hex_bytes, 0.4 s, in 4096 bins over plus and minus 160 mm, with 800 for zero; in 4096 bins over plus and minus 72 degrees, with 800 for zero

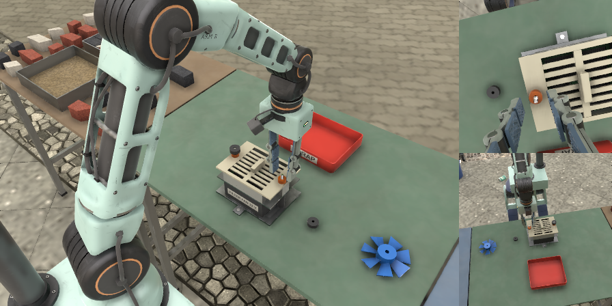R 85 671 666, -1 100 0, -78 -1 63, 36. Base. Camera 812, -4 68 73, 100 6 0

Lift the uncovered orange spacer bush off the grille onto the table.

7FD7FF88C800800800BE2800800800
